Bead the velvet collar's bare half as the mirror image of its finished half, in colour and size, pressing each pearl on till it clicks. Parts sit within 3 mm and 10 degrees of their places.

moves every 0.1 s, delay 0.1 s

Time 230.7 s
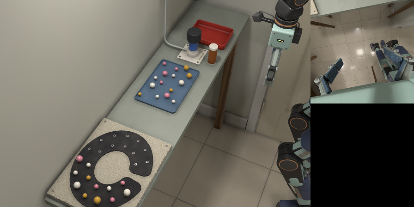C547 R590711487500600500535500594138e661600516

hold
B501501500
B502504500
B505509500
B508513500
B510517500
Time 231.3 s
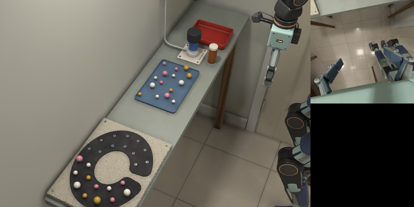C547 R588710485500600500535500594138e659600513

B512521500
B515525500
B517528500
B518531500
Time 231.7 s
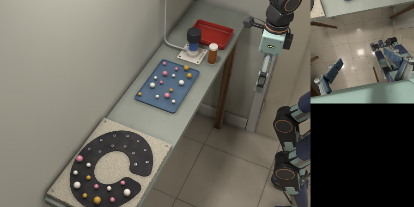C547 R579710478500600500535500594138e649600506

B519532500
B520534500
B522536499
B522538499
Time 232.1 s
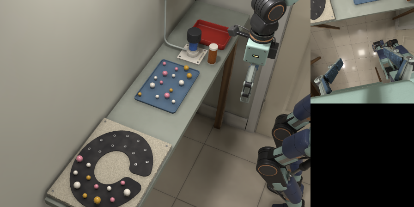C547 R566710467500600500535500594138e636600495

B522538500
B522538500
B523538500
B522536500
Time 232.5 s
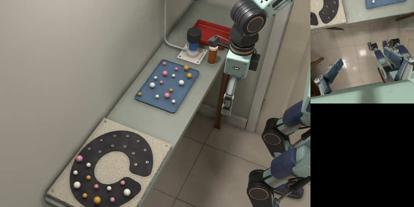C547 R551711455500600500535500594138e621600483

B521536500
B519533500
B519531500
B517529500
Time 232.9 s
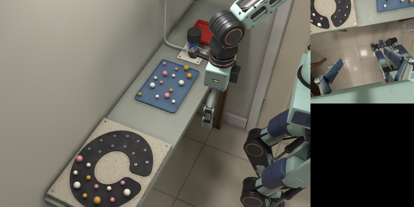C547 R537711444500600500535500594138e608600472

B515526500
B513522500
B511518500
B508514499
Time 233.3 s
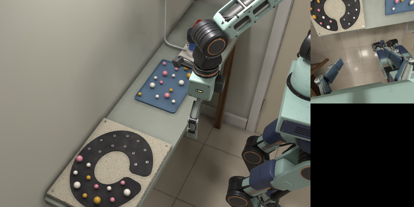C547 R527711436500600500535500594138e599600465

B506510500
B504506500
hold
hold
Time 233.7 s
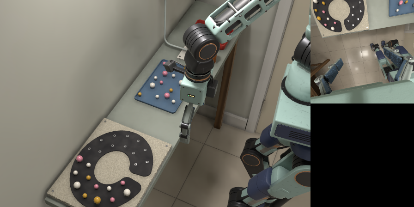C547 R524711434500600500535500594138e596600462

hold
hold
R496504513500500501460
R491509528501501501460
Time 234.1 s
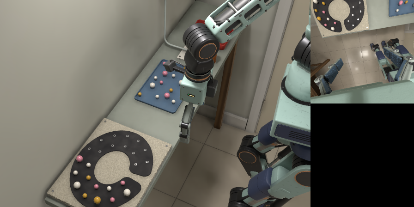C547 R524711436499600500535500594136e596600463

R487513542501501502460
R485515548501501503460
R485516552501502503460
R484517553502502503460
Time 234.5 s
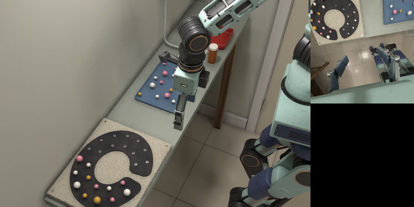C547 R519716453497600501537500593091e593600466

R484517552502502503460
R484515551502502503460
R484516553502502504500
R484516553502501504500
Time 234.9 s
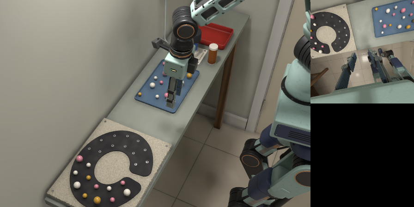C547 R512724475493600503539500592033e586602469

R484516553502501503500
R484516552502502503500
R484518552502502504500
R484519552502502504500
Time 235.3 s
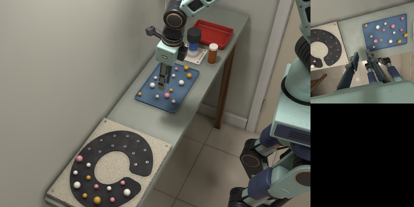C547 R505731498488599506541500591029e576606474

R485522551502502503500
R485526548502501503500
R487534542502501504500
R490540533502502504500e472523520
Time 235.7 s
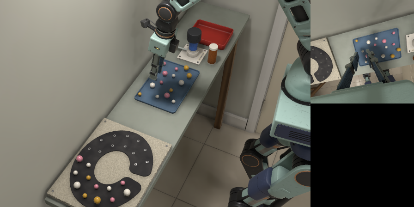C547 R498741519484598508543500590029e564614484

R494539520
R497534508
R499519502
hold
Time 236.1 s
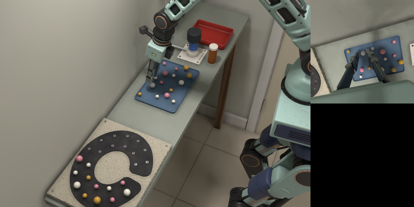C547 R496757527482598509545500589029e556622489

hold
hold
R501508498
R502515498
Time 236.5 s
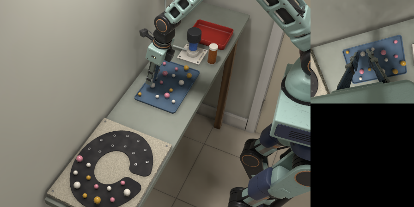C547 R496758527482598510545500589029e555622490

R502516499
R500512499
R500507500
R500502500
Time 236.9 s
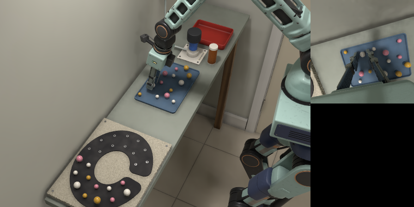C547 R496764526482598509545500589029e553625491

hold
hold
R500500500500500500471
hold
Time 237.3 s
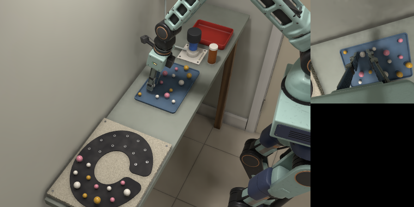C547 R496764526482598509545500589029e553625491

hold
hold
hold
hold
